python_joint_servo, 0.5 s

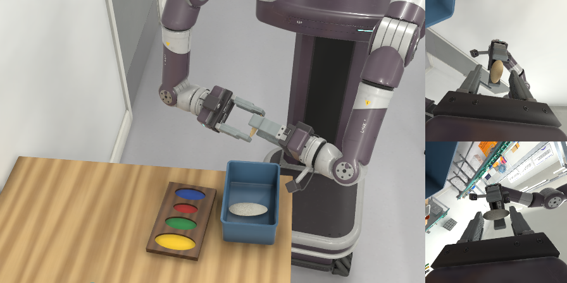R joints 29 57 38 76 -98 -92 39, 460 -156 226, 36 93 2, -81 30 50, 57. L joints -14 83 9 52 -97 -95 -25, 464 -138 227, -38 -92 -1, 46 -20 87, 60. Torso joints 806. Camera 1338 -10 1103, -66 -18 -72, -24 97 -2
right.servo_j([0.502, 0.999, 0.670, 1.323, -1.703, -1.614, 0.674])
right.gripper.move(0.057)
left.servo_j([-0.241, 1.442, 0.160, 0.911, -1.701, -1.652, -0.430])
left.gripper.move(0.060)
torso.move(0.806)

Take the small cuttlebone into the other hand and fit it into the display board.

right.servo_j([0.502, 1.030, 0.604, 1.374, -1.704, -1.612, 0.658])
right.gripper.move(0.053)
left.servo_j([-0.238, 1.442, 0.160, 0.911, -1.704, -1.655, -0.429])
